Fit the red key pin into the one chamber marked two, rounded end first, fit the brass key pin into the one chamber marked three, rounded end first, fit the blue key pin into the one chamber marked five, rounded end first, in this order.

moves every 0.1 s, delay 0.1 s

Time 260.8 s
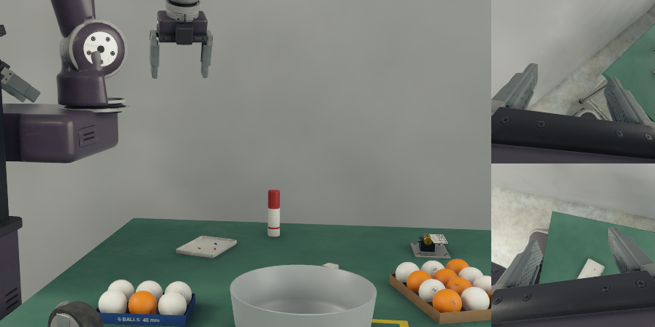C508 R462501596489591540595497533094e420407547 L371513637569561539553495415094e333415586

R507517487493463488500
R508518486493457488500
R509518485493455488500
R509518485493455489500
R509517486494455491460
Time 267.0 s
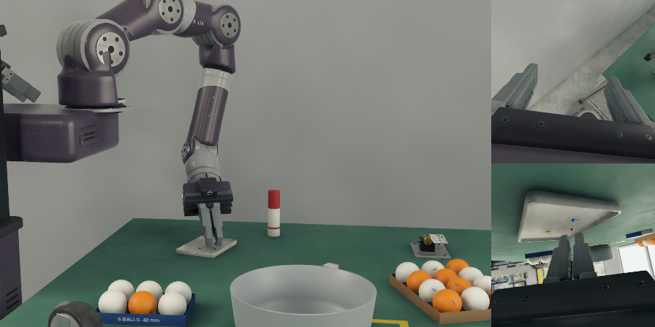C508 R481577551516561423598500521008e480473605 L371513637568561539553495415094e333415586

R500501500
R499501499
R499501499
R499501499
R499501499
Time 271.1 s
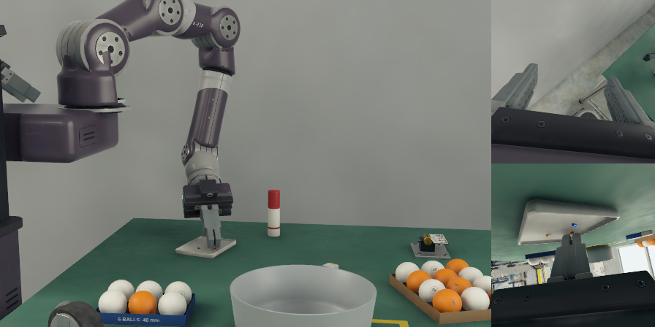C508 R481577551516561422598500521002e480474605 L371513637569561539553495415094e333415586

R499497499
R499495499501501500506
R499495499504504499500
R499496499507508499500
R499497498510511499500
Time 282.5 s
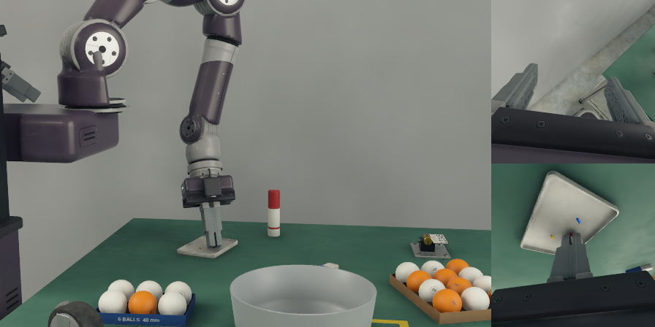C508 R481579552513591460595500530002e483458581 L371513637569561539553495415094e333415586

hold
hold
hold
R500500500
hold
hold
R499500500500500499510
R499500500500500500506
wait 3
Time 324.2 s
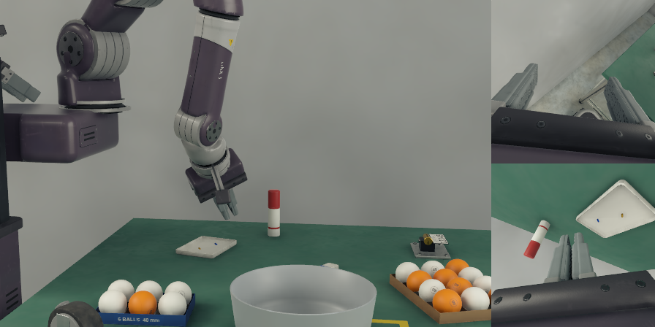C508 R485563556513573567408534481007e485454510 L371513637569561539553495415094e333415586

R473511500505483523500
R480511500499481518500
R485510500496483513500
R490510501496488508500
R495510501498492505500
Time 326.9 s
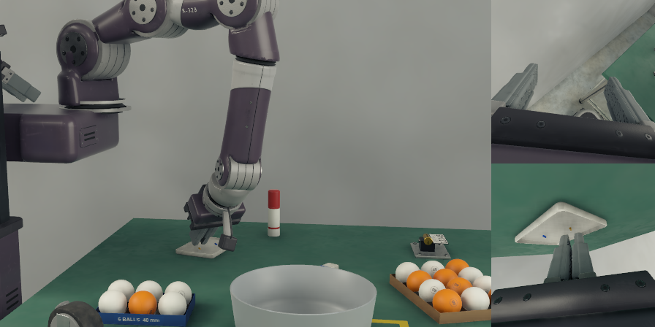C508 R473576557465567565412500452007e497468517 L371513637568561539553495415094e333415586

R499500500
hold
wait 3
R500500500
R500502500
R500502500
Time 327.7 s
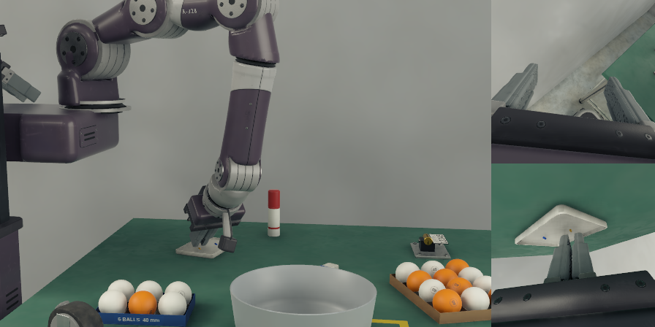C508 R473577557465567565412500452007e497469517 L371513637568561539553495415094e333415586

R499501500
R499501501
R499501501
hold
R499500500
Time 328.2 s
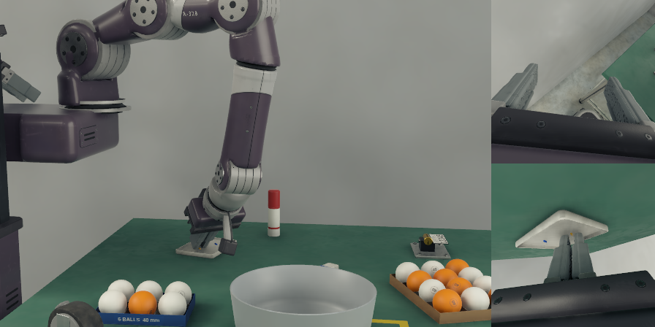C508 R473577557465567565412500452007e497470517 L371513637568561539553495415094e333415586

R499501500
hold
R500499500
hold
R499499501
hold
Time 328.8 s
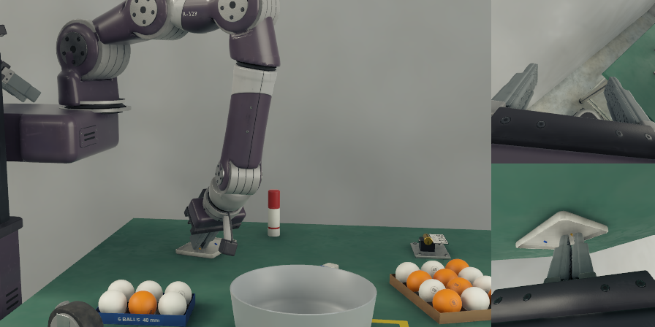C508 R473577557465567565412500452007e497470517 L371513637568561539553495415094e333415586

hold
hold
hold
R500500500
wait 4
R498499501
hold
R499500501
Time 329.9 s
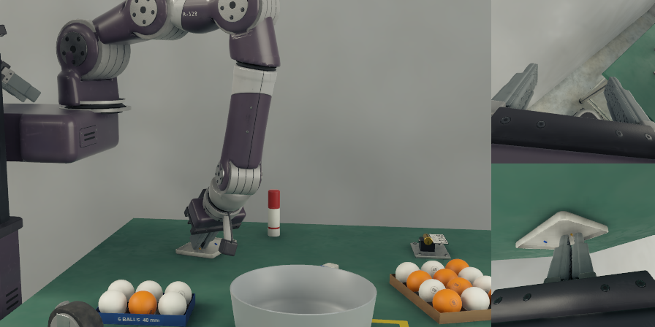C508 R473577557465567565412500452007e497470517 L371513637568561539553495415094e333415586

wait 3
R499500500500500500503
R499500500500500500503
hold
R500500500500500500496
hold
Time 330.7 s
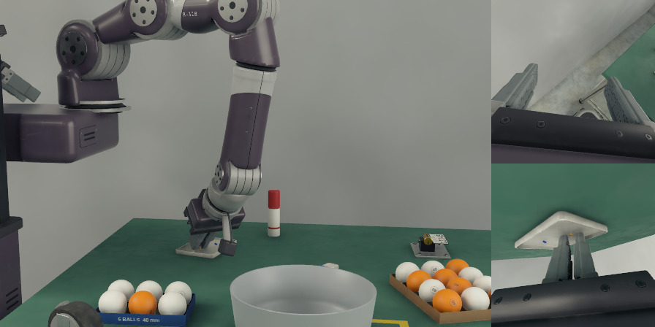C508 R473578557465567565412500452008e497470517 L371513637568561539553495415094e333415586

hold
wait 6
R499499501
R499497501
R499494500
R499491500
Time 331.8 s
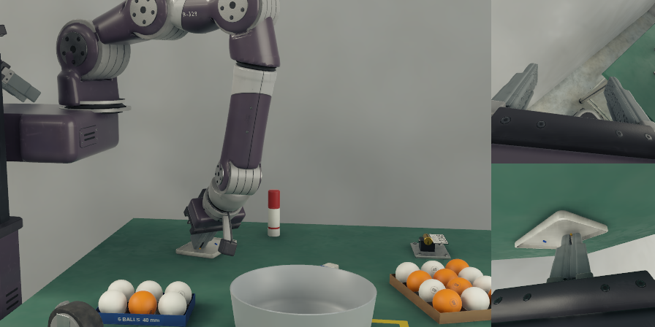C508 R473577557465567565412500452002e497469517 L371513637568561539553495415094e333415586

R499492501
hold
hold
hold
R502493500501504497500
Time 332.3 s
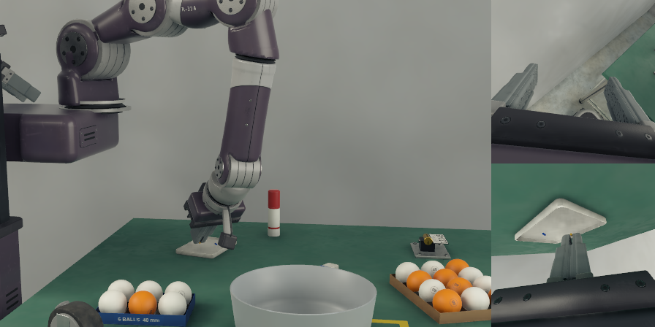C508 R473575557465567565412500452002e496467517 L371513637568561539553495415094e333415586

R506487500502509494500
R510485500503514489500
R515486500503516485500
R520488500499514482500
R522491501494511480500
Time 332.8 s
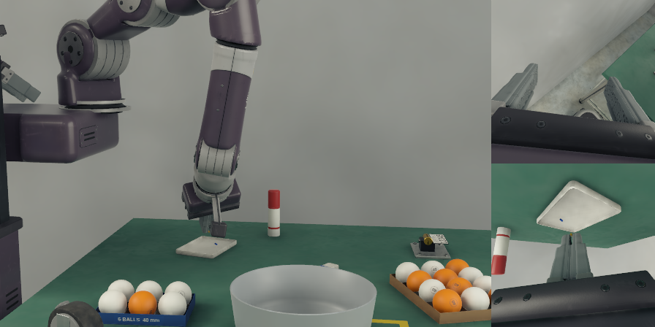C508 R480568557496569572406521474002e489459511 L371513637568561539553495415094e333415586

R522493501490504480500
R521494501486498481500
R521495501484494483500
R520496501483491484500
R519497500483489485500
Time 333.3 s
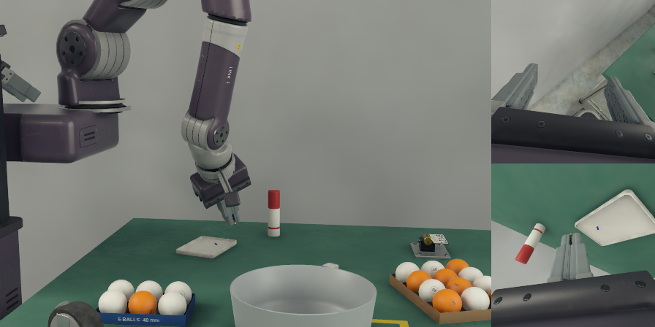C508 R492566557519582553419544462002e487450523 L371513637568561539553495415094e333415586

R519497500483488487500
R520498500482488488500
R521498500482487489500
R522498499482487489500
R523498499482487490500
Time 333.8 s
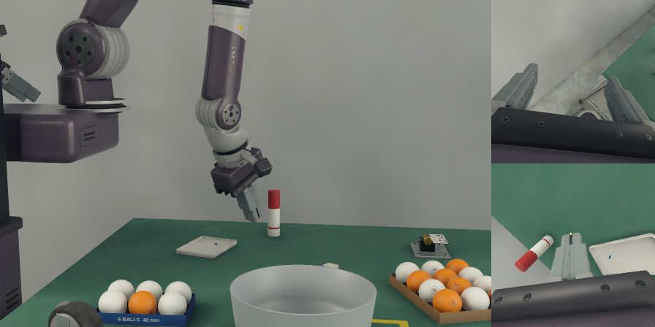C508 R503566557529591531442542430002e484444539 L371513637568561539553495415094e333415586

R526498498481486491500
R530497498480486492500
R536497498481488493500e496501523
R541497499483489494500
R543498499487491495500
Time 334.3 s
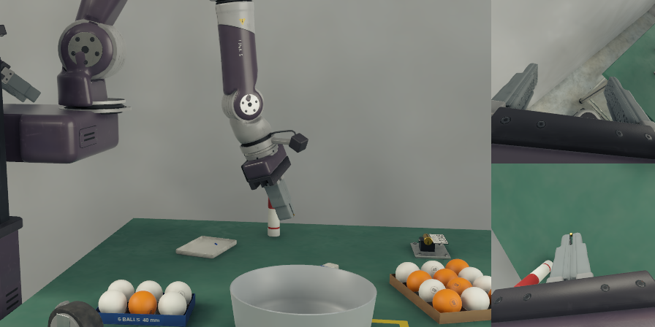C508 R521565556537593507466521408002e481445551 L371513637568561539553495415094e333415585

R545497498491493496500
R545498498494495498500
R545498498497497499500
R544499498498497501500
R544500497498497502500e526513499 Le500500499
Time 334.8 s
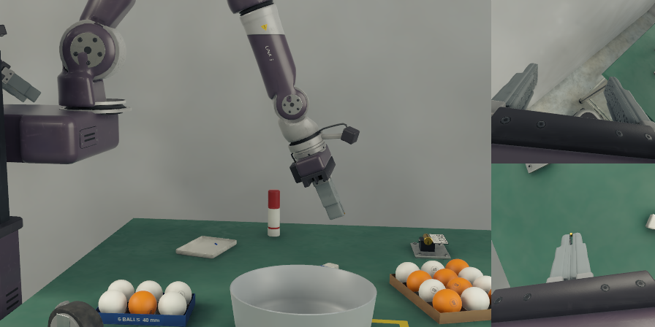C508 R545565555538592501476512404002e488452553 L371513637569561539553495415094e333415586

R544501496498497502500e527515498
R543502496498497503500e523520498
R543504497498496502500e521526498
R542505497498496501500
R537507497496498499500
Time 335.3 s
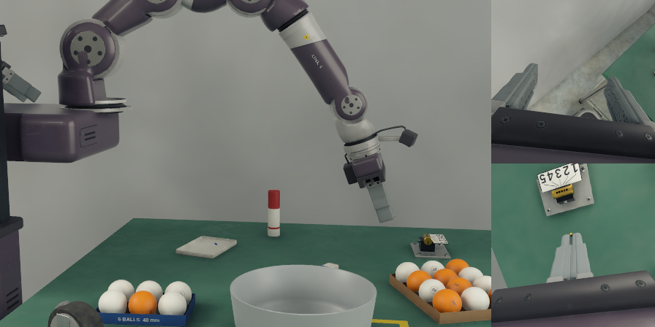C508 R568568555533594501482507402002e501463553 L371513637569561539553495415094e333415586

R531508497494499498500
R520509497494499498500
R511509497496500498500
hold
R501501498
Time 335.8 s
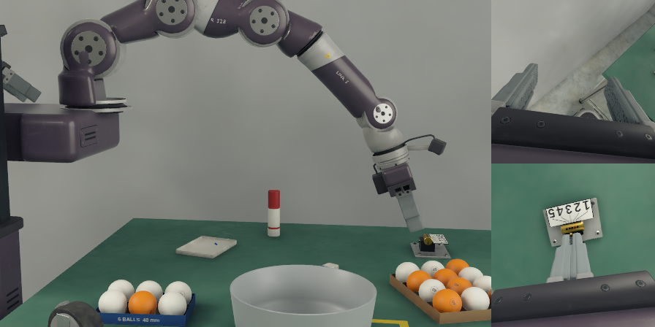C508 R578572554535594494484500401002e504474555 L371513637568561539553495415094e333415586

hold
hold
hold
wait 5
R502501499
R504503499
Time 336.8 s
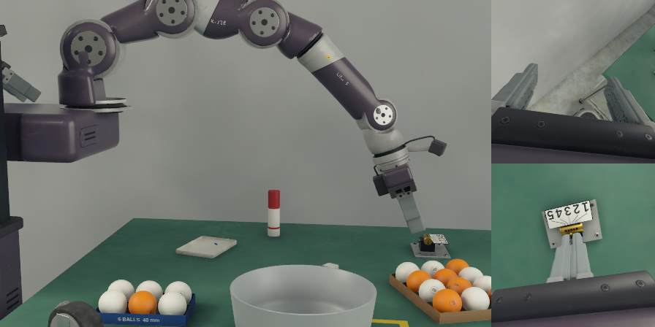C508 R579573554535593494484500401002e504475555 L371513637568561539553495415094e333415586

R503504499
R502503499
hold
hold
hold
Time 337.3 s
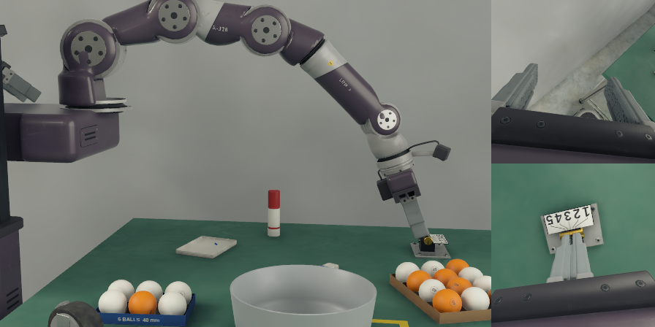C508 R580574554535593494484500401002e505478555 L371513637568561539553495415094e333415586

hold
hold
R500499501
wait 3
R498499499500500500497
hold
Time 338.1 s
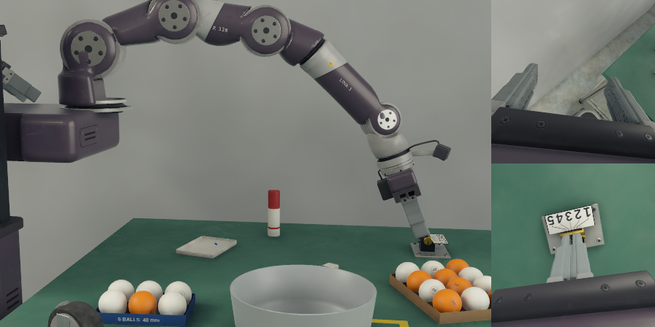C508 R580574554535593494484500401002e505478555 L371513637568561539553495415094e333415586

hold
R499499500
hold
hold
hold
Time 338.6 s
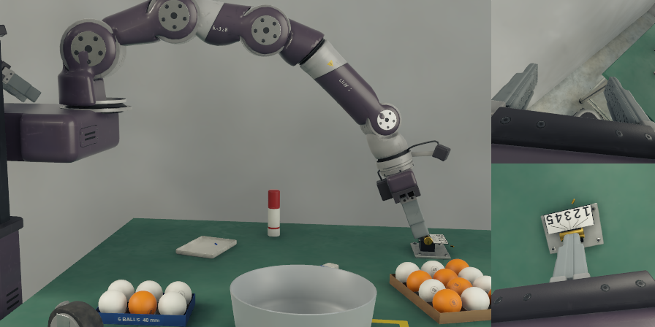C508 R580575554535593494484500401000e505478555 L371513637568561539553495415094e333415586

hold
hold
hold
hold
R499498500500500500512
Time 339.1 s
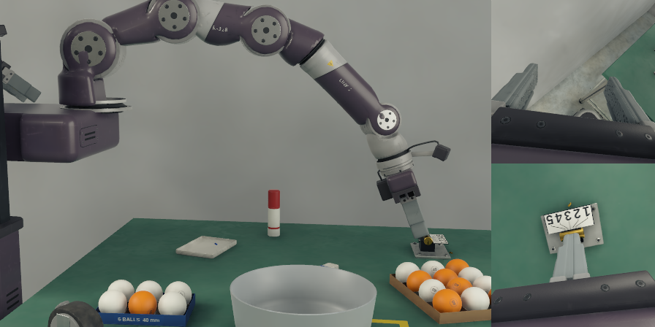C508 R580575554535593494484500401000e505478555 L371513637568561539553495415094e333415586

R499496500
R499493500
R499490500
R499488500
R499490500
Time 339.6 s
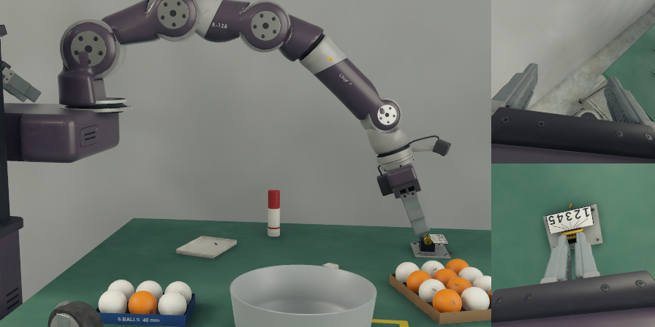C508 R580571554535593494484500401012e505475555 L371513637568561539553495415094e333415586

R499493500
hold
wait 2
R499498499 L499500500
Re500500500 L499503500e500503500
R499498500e499501500 L499507500e500507499
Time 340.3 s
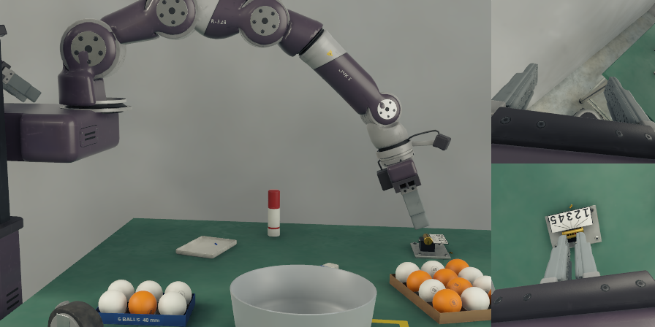C508 R580570554535593494484500401012e504473555 L371513637568561539553495415094e333415586

Re498503500 L499510500e500511499
R499498500e497504500 L498513500e500514499
Re497504500 L498516500e500517499
Re497505500 L499518500e500519499
R499498500e497506500 L499519500e500519500
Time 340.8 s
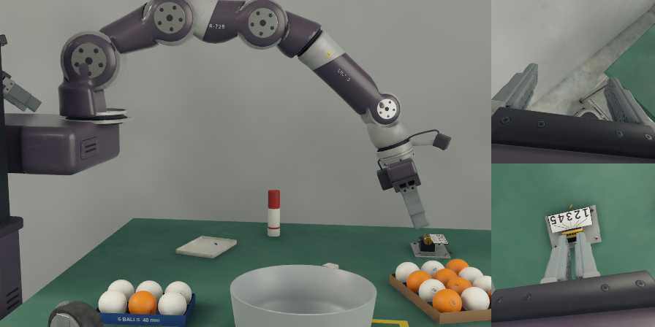C508 R580570554535593494484500401012e503475555 L371520637569561539553495415094e333423586

Re496506500 L499520499e500519501
Re497506500 L499519499e500519501
Re497507500 L499518500e500518501
R499499500e497507500 L499517500e500517500
Re497507500 L499515500e500516497
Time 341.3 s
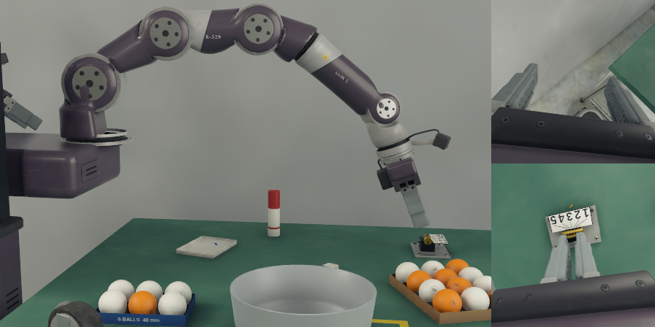C508 R580569554535593494484500401012e501478555 L371531637569561539553495415094e333433586

R499499500e497507500 L499511500e501513496
Re498505500 L499507500e500509498
Re500503500 L499504500e500505499
hold
hold
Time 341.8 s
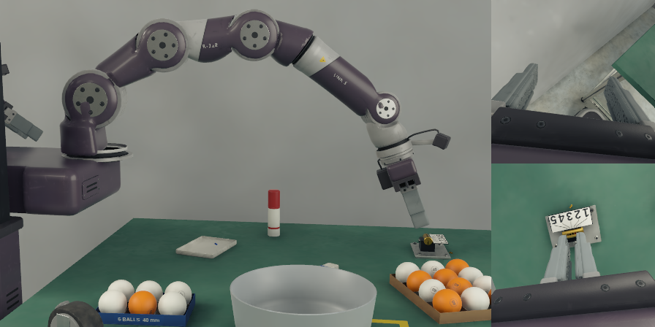C508 R580569554535593494484500401012e500480555 L371536637568561539553495415094e333438585

hold
R500498497500502500540
R502497494500505500540
R503496492501508500540
R503496491501509501540
R503496490501510501540
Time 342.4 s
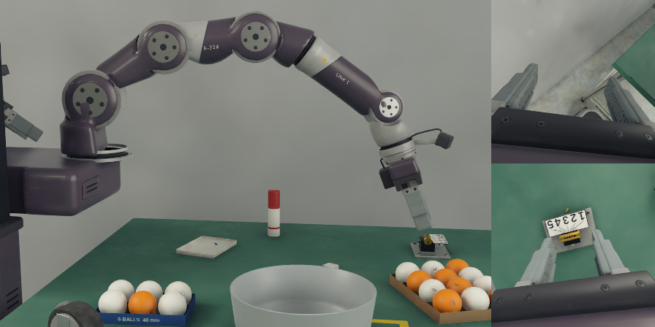C508 R581569551534594492475501403069e501481554 L371536637568561539553495415094e333438585

R504496489501512501500
R504497489500513501500
R504499489500513501500
R503501490501514501500
R503503491501514501500
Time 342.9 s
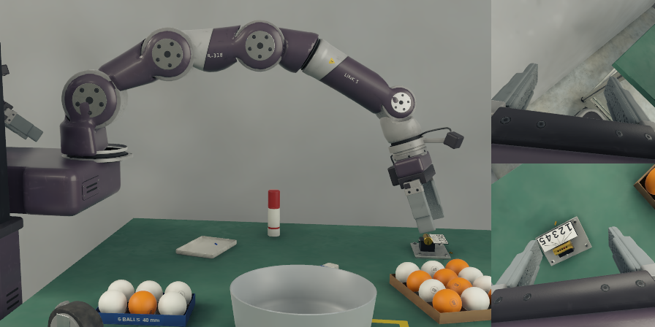C508 R584568545529595486454501411094e504487553 L371536637568561539553495415094e333438585

R503505492501514501500
R503507493501513501500
R503510493500511500500
R503511494500509500500
R503511495
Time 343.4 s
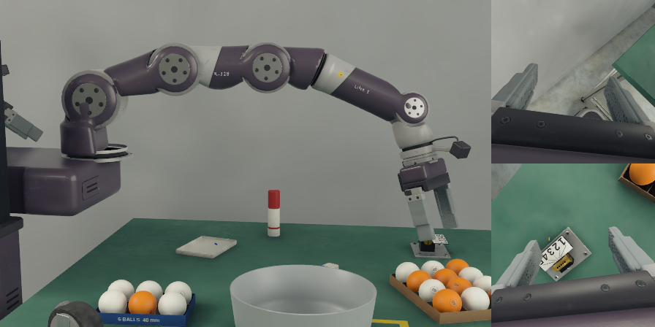C508 R586572541524595481434501424094e507498552 L371536637568561539553495415094e333438585

R503512496
R502511497e504513498 Le500500499
R502508498e503509499 Le500500498
R500504498
R499501499
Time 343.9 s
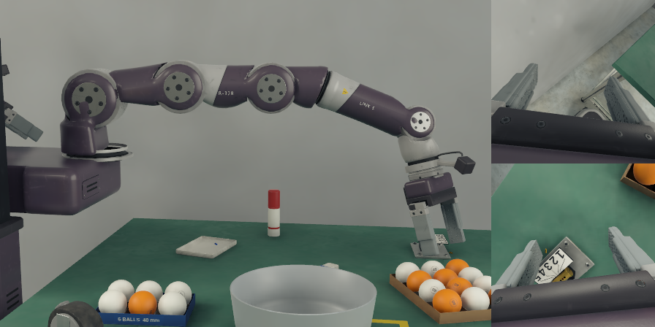C508 R588578540523595481433501426094e508504551 L371536637569561539553495415094e333438585

hold
hold
hold
R499501500
R499503500
R499504500
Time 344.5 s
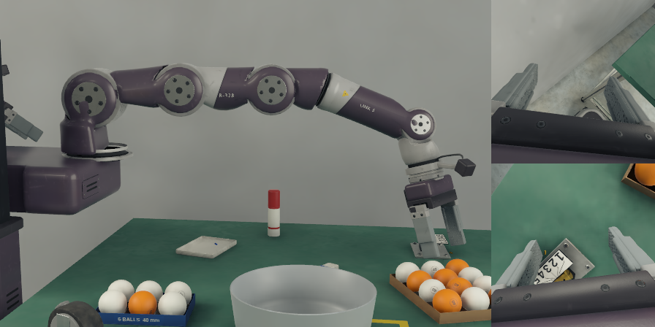C508 R588579540523595481433501426094e508505551 L371536637568561539553495415094e333438585

R499503500
R498502500
R498501500
R499500500
hold
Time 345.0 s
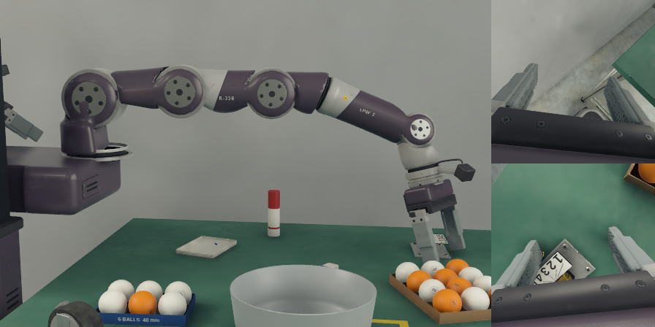C508 R588580540523595481433501426094e508506551 L371536637568561539553495415094e333438585

hold
hold
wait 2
R498500500
hold
hold
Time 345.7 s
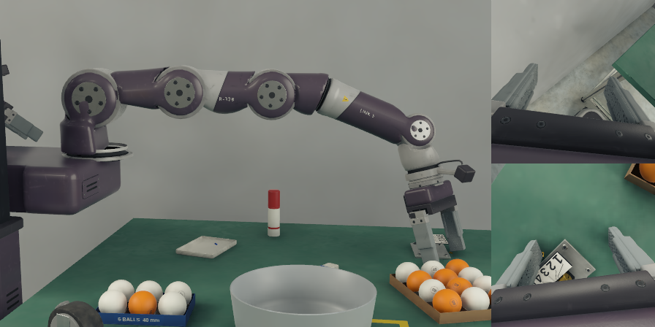C508 R588581540523595481433501426094e508506551 L371536637568561539553495415094e333438585

R499499500
hold
hold
R499499500
hold
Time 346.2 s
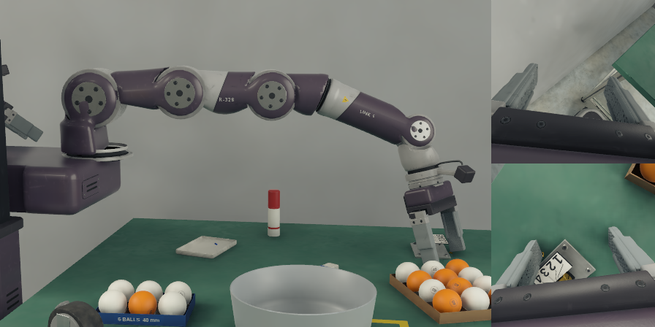C508 R588581540523595481433501426094e508506551 L371536637568561539553495415094e333438585

hold
hold
R498500500
hold
R499500499
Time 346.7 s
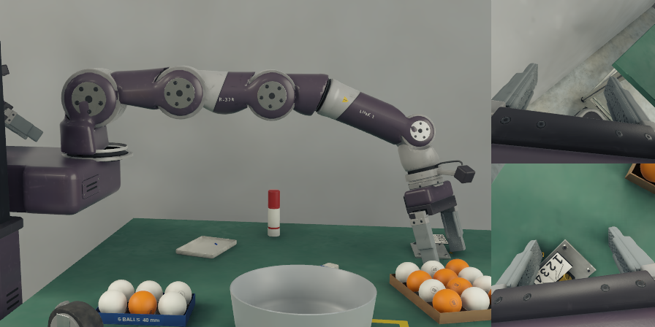C508 R588581540523595481433501426094e508506551 L371536637568561539553495415094e333438585

R500500499499500500500
R500500498499500499500
R499500498
R499500497499501499500
hold
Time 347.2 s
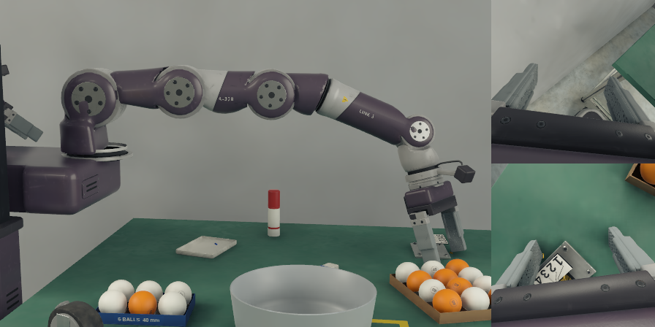C508 R588581539525595480433502426094e508506551 L371536637568561539553495415094e333438585

R499500498499500500500
R499500499
R499500499499500500500
hold
hold
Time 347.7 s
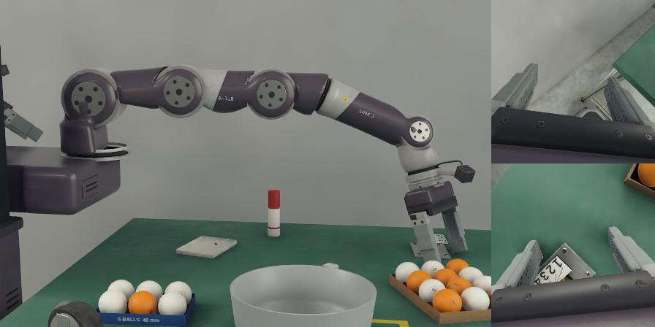C508 R589581539525595479433502426094e508506551 L371536637568561539553495415094e333438585

R499499500
R498497500
R498497501
R498497502501500501500
R497498503
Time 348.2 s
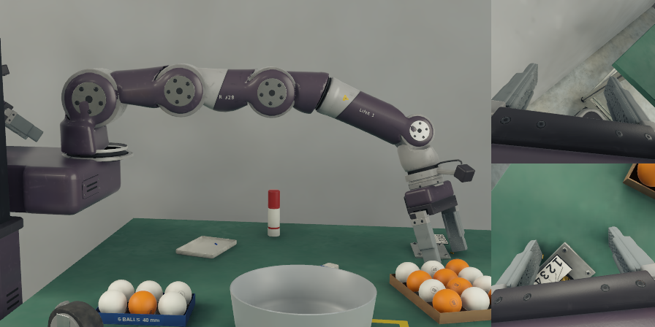C508 R588581539524595479432501426094e508505551 L371536637568561539553495415094e333438585

R497499503501500501500
R497499503501500501500
R498500502
hold
R499500500
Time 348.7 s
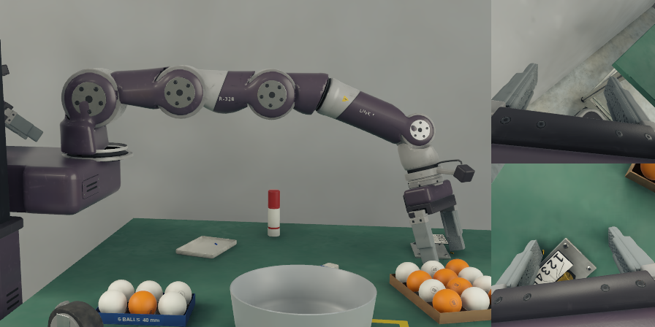C508 R588581540523595481432501426094e508506552 L371536637568561539553495415094e333438585

hold
hold
hold
R498499499
hold
R498499499
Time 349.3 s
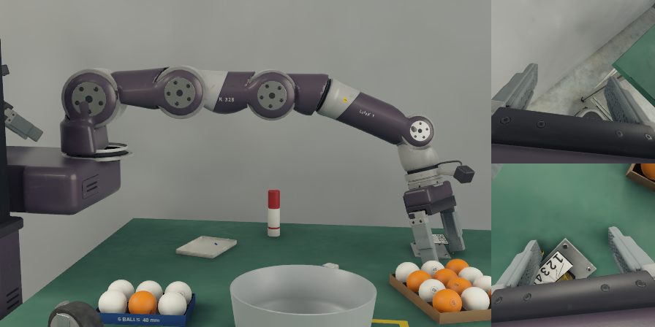C508 R588581540523595481432501426094e508506552 L371536637568561539553495415094e333438585

R499500499
R499500498499500499500
R499500498
R500500498499500499500
R501499497498500499500
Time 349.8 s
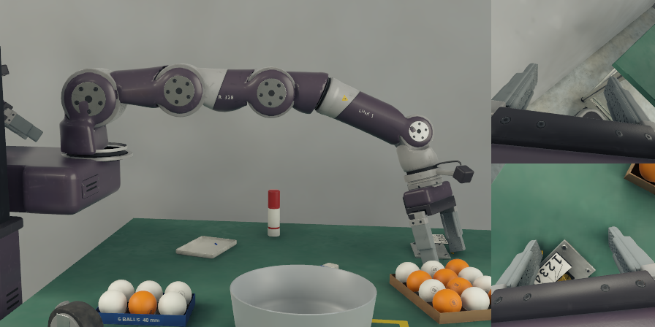C508 R588581540524595480433502426094e508505551 L371536637568561539553495415094e333438585

R500499496498500499500
R500500496498500498500
R500500496
hold
R499500498499500500500
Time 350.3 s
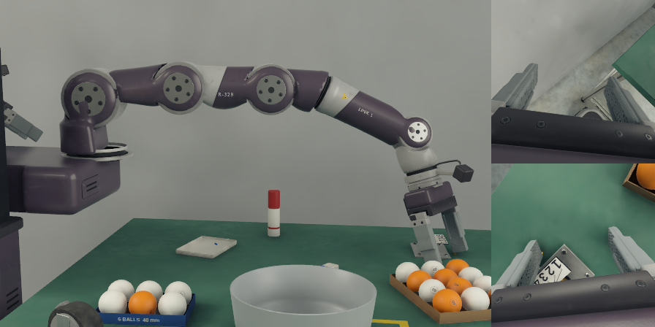C508 R589581538527594478433502426094e508504551 L371536637568561539553495415094e333438585

R499500499
hold
hold
R500500499499501500500
R500500498498501499500
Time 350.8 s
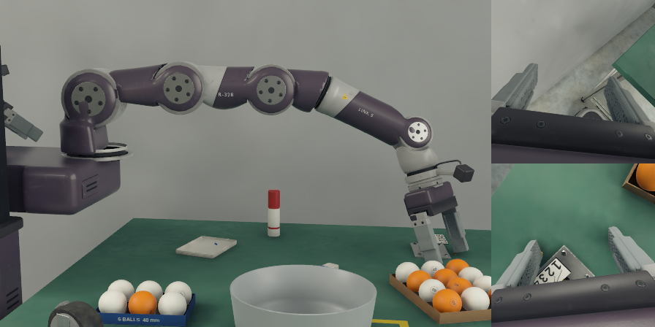C508 R589581538527594477433502426094e508504551 L371536637568561539553495415094e333438585

R500500498
R501500498499500499500
R502500498499500499500
R501499498498500499500
hold
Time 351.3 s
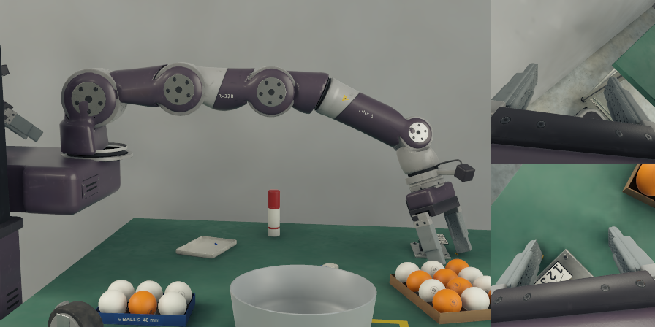C508 R590581537529593475433501426094e508505551 L371536637568561539553495415094e333438585

R499497500
R498496501499500499500
R497496502
R496497504498500498500
R496498504497500498500
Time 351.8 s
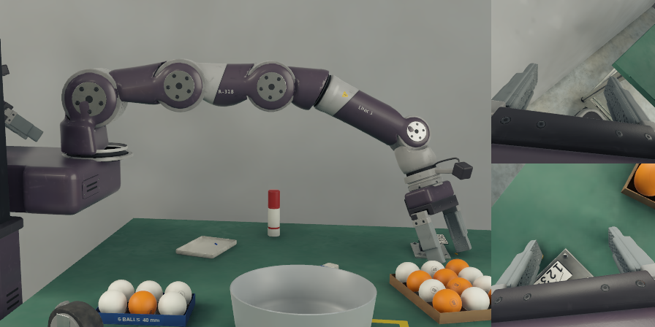C508 R589580538530591473433501426094e508501553 L371536637568561539553495415094e333438585

R497498504497500498500
R497499503
R498501501
R499501500
hold
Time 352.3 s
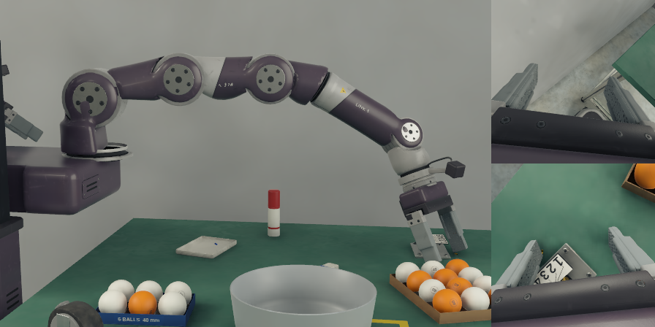C508 R589581539532590471433500426094e507499554 L371536637568561539553495415094e333438585

hold
hold
R499499499499500499500
hold
R500500499
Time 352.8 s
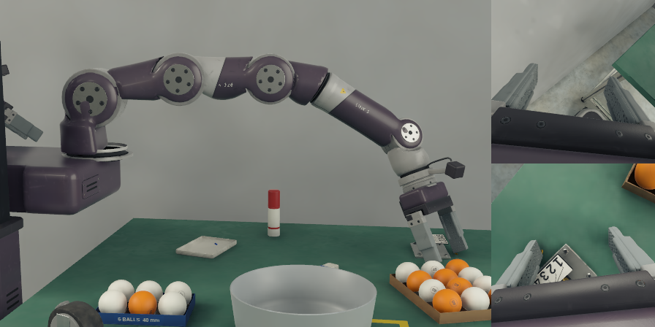C508 R589581539533590470433500426094e507499554 L371536637568561539553495415094e333438585

R501500498499500499500
R501499497498500498500
R501499497
R501500497498501499500
R501500496498501499500
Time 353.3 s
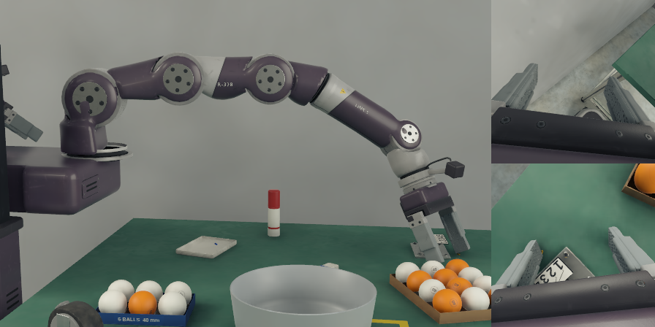C508 R590581538535588468432500426094e507500554 L371536637568561539553495415094e333438585

R500500497498500499500
R500500497499500499500
R500500498499500499500
R500499498
R499498500
